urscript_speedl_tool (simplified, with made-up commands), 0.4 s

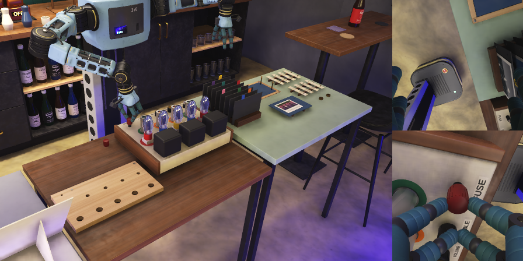R -217 836 1394, 14 97 18, -79 0 61, 17, tips 18 -16 131, 19 17 131, -19 6 127, -19 -6 127. L 175 647 1859, 0 100 0, 39 0 -92, 112, tips 19 66 131, 19 -66 131, -19 -66 131, -19 66 131. Base. Camera 952, 4 54 84, 100 -7 0

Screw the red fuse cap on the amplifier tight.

right: speedl(in_tool([0.007, -0.021, -0.001, 0.29, 0.00, 1.29]), a=5)
right: rq_move(254)
right: set_thumb([0.000, 0.032, -0.023])
right: set_index([0.000, -0.038, -0.045])
right: set_middle([0.000, -0.031, -0.034])
right: set_ring([0.000, 0.034, -0.035])
left: speedl(in_tool([0.000, 0.000, 0.000, 0.00, 0.00, 0.00]), a=5)
left: rq_move(0)
left: set_thumb([0.000, 0.000, 0.000])
left: set_index([0.000, 0.000, 0.000])
left: set_middle([0.000, 0.000, 0.000])
left: set_ring([0.000, 0.000, 0.000])
set_base([0.000, 0.000, 0.000])
